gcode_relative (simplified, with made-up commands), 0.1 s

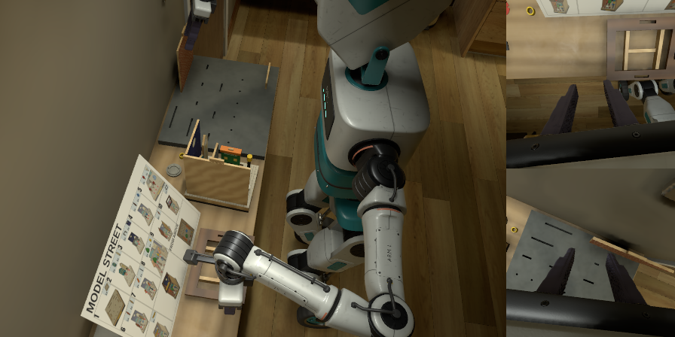R 535 -361 238, 29 3 -96, 14 -99 1, 54. L 360 440 158, 0 0 -100, 0 -100 0, 45. Base. Camera 360 806 1207, -3 -57 -82, -100 -3 6

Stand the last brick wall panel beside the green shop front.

T1 G91 G1 X5.0 Y-21.3 Z-0.3 A0.5 B-0.9 C-3.2 S54.3
